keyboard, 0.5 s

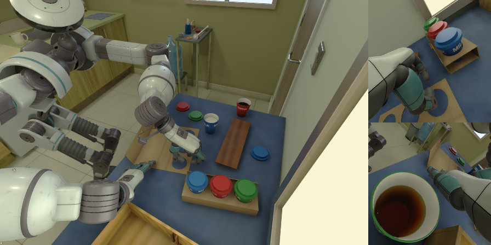R -181 649 328, 10 99 0, 22 -3 97, 35, tips 73 128 92, 37 177 121, 6 190 125. L 0 613 447, 7 100 -1, -97 7 24, 11, tips 24 -36 132, 26 -79 134, 8 -54 92. Camera 631, -2 67 74, 100 3 0

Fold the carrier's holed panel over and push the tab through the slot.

R> f1 s1 x14 index 0 0 1 L> a1 f16 s1 z4 middle 0 0 1
